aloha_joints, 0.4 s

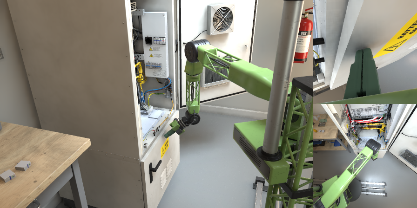R joints -19 79 101 110 55 70, 756 438 572, 2 82 -57, 33 -54 -77, 0. Torso joints 700. Base. Camera -807 719 1603, 89 -14 -44, -17 -98 -5
[-0.333, 1.374, 1.768, 1.924, 0.963, 1.222, 0.00, 0.700, 0.000, 0.000, 0.000]

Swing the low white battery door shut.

[-0.313, 1.364, 1.807, 1.925, 0.975, 1.187, 0.38, 0.700, 0.000, 0.000, 0.000]
